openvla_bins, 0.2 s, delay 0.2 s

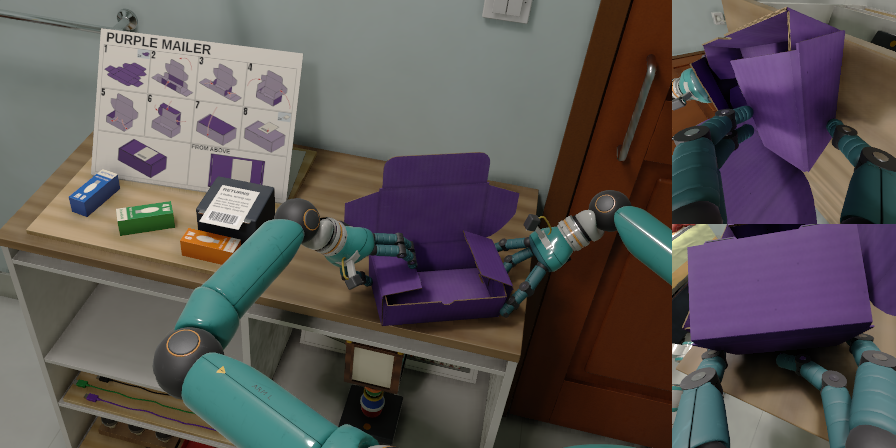R 291 105 1398, -79 55 28, -12 -59 80, 93, tips 0 -75 146, 12 72 147, -12 -1 139. L 96 77 1352, 67 35 66, -73 44 52, 82, tips 0 57 146, 12 -41 146, -12 -42 146. Base. Camera 995, 4 -76 -64

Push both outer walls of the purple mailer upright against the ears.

128 128 128 128 128 128 159 128 128 128 128 128 128 128 128 128 127 129 129 126 123 132 122 128 125 128 128 131 128 128 131 128 128 128 128
